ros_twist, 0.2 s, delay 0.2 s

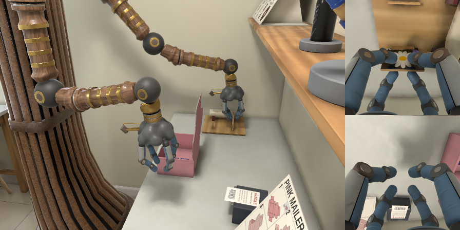R 529 -314 936, 11 7 -99, 69 71 12, 40, tips 0 -30 179, 29 0 179, 0 30 179, -30 0 179. L 791 341 852, 13 1 -99, -73 68 -9, 34, tips 0 27 178, 28 0 178, 0 -26 178, -28 0 178. Base. Camera 735 -1123 1490, -18 90 -40, 98 19 -2

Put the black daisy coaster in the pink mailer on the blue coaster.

right_twist: {linear: {x: 0.000, y: 0.000, z: 0.000}, angular: {x: 0.00, y: 0.00, z: 0.00}}
right_gripper: {position: 0.040}
right_thumb: {thumb_x: 0.000, thumb_y: 0.000, thumb_z: 0.000}
right_index: {index_x: 0.000, index_y: 0.000, index_z: 0.000}
right_middle: {middle_x: 0.000, middle_y: 0.000, middle_z: 0.000}
right_ring: {ring_x: 0.000, ring_y: 0.000, ring_z: 0.000}
left_twist: {linear: {x: 0.000, y: 0.001, z: -0.005}, angular: {x: 0.00, y: 0.00, z: 0.00}}
left_gripper: {position: 0.023}
left_thumb: {thumb_x: 0.000, thumb_y: -0.015, thumb_z: -0.013}
left_index: {index_x: -0.024, index_y: 0.000, index_z: -0.015}
left_middle: {middle_x: 0.000, middle_y: 0.042, middle_z: -0.016}
left_ring: {ring_x: 0.028, ring_y: 0.000, ring_z: -0.015}
cmd_vel: {linear: {x: 0.000, y: 0.000}, angular: {z: 0.00}}
